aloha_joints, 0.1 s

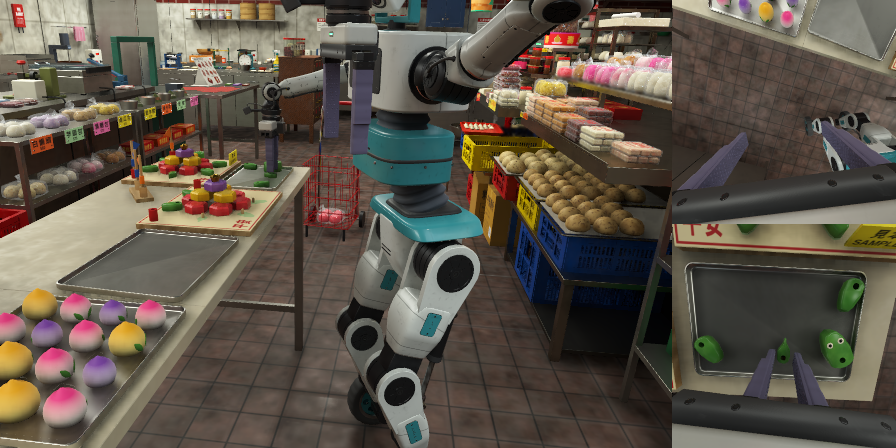R joints 104 110 -118 103 -98 77 25, 257 -582 41, 0 0 -100, -50 -87 0, 31. L joints 9 117 8 113 122 -94 25, 326 407 323, 0 0 -100, 0 -100 0, 128. Torso joints 378. Base. Camera 582 1174 467, -29 -90 -34, -95 30 2
[0.157, 2.046, 0.146, 1.979, 2.127, -1.649, 0.430, 1.00, 1.821, 1.914, -2.065, 1.796, -1.711, 1.337, 0.444, 0.24, 0.378, 0.000, 0.000, 0.000]

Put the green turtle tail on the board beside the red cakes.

[0.158, 2.044, 0.143, 1.982, 2.124, -1.648, 0.431, 1.00, 1.828, 1.897, -2.132, 1.777, -1.719, 1.278, 0.439, 0.24, 0.379, 0.000, 0.000, 0.000]
